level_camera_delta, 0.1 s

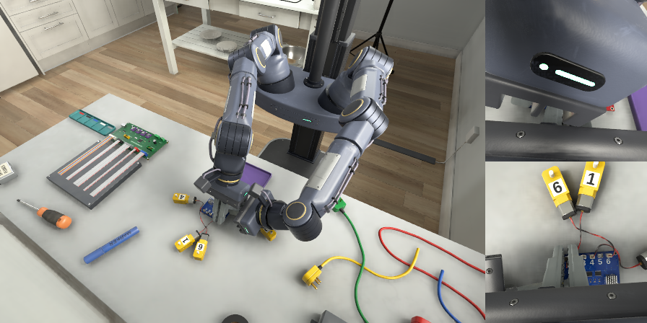R -65 580 327, -20 93 -32, -85 0 53, 5. L -44 588 367, -75 47 46, 52 0 85, 6. Camera 610, 0 74 67, 100 1 0

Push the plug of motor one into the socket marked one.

R500503500500500500499 L500507501500500499498
